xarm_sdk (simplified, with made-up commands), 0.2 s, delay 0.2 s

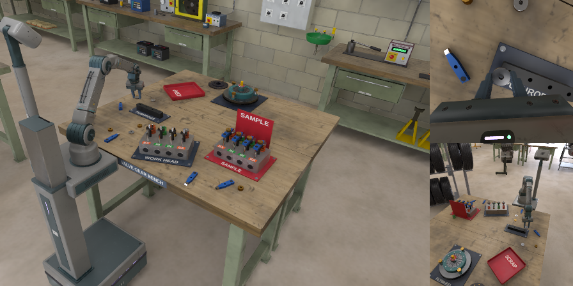R 661 197 1069, 17 7 -98, 43 -90 1, 34. Base. Camera -781 -1297 2050, 72 42 -55, 54 -84 6
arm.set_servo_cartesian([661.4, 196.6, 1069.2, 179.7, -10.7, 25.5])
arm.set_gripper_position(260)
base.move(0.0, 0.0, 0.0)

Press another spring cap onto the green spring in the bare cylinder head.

arm.set_servo_cartesian([615.3, 111.4, 1093.4, 179.6, -10.5, 25.3])
arm.set_gripper_position(171)
